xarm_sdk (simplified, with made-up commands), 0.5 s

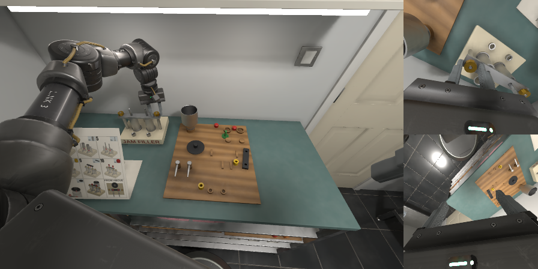R 266 -183 488, 11 16 -98, 20 96 18, 110. L 617 468 158, -1 1 -100, -61 79 1, 35. Base. Head 21 46. Camera 125 29 645, 64 25 -72, 36 -93 0
right.set_servo_cartesian([266.0, -183.2, 488.3, 169.8, 4.4, 167.5])
right.set_gripper_position(850)
left.set_servo_cartesian([617.2, 467.7, 157.8, 179.5, -0.2, -142.3])
left.set_gripper_position(273)
base.move(0.0, 0.0, 0.0)
head.move(21.2, 46.3)

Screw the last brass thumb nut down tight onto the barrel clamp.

right.set_servo_cartesian([266.1, -183.1, 488.4, 169.8, 4.4, 167.5])
left.set_servo_cartesian([617.3, 467.7, 157.6, 179.5, -0.2, -142.3])
left.set_gripper_position(134)
head.move(21.1, 46.3)
